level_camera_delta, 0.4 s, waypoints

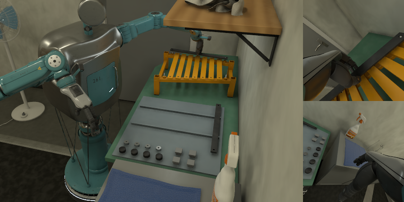R -238 589 741, 0 100 0, 69 0 -73, 96, tips 15 -12 123, 21 106 124, 4 106 125. L 294 704 1563, 0 100 1, -33 1 -94, 20, tips 16 -29 124, 24 -64 126, 7 -64 125. Base. Camera 852, 0 57 82, 100 1 0

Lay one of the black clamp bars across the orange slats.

R500500500i500500500 L500503500500500500485t502478492i498511497m499509497 B500500500
